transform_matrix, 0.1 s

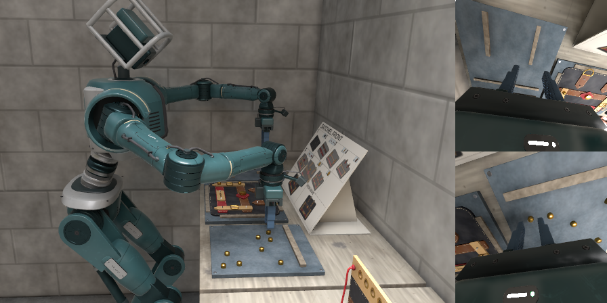R 481 -275 40, 0 1 -100, 1 -100 -1, 28. L 548 279 129, 0 -1 -100, 0 -100 1, 48. Base. Camera 289 -1296 539, 6 96 -27, 100 -6 2
right matrix: 1.000 0.009 0.000 0.481 0.009 -1.000 0.006 -0.275 0.000 -0.006 -1.000 0.040; gripper: 0.028
left matrix: 1.000 -0.003 0.000 0.548 -0.003 -1.000 -0.005 0.279 0.000 0.005 -1.000 0.129; gripper: 0.048
base: 0.000 0.000 0.000

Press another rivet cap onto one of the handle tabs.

right matrix: 1.000 0.008 0.002 0.481 0.008 -1.000 0.005 -0.275 0.002 -0.005 -1.000 0.039
left matrix: 1.000 -0.003 -0.002 0.548 -0.003 -1.000 -0.006 0.279 -0.002 0.006 -1.000 0.129
